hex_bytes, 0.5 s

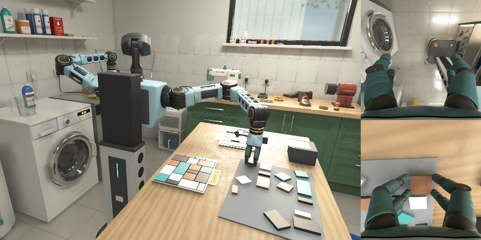R 337 493 910, 0 100 0, 43 0 90, 40, tips 19 -28 130, 19 29 130, -19 28 130, -19 -28 130. L -469 323 1579, -1 100 0, 94 1 -35, 112, tips 19 66 131, 19 -66 131, -19 -66 131, -19 66 131. Base. Camera 522, 1 32 95, 100 -3 0

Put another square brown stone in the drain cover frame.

86CC706D97807FD793C618008008008008008008008008008008008008047FC803800800800000800800800800800800800800800800800800800800800
